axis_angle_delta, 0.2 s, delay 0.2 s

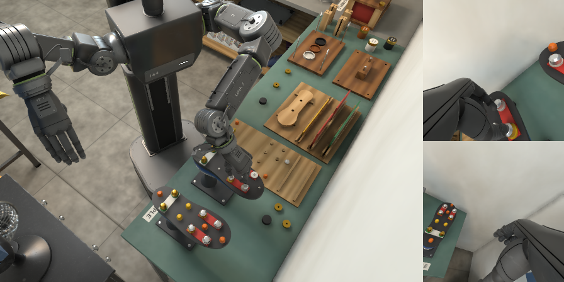R 433 -369 476, 0 0 -100, 100 0 0, 81, tips 13 -10 103, 18 89 104, 3 90 105, -11 90 102, -24 88 86. L 589 -30 220, 0 0 -100, -90 -43 0, 14, tips 13 -20 104, 13 -58 105, 5 -36 62, -9 -34 55, -18 -33 50. Base. Camera 891 -315 1015, -47 30 -83, 52 85 2

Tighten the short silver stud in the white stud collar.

right position: 0.0 0.0 0.0
left position: 2.7 1.2 -0.1; rotation: 0.00 0.00 1.00 15.5; thumb: 0.0 0.0 0.0; index: 0.0 0.0 0.0; middle: 0.0 0.0 -0.1; ring: 0.0 0.0 0.0; little: 0.0 0.0 0.0
base: 0.0 0.0 0.0
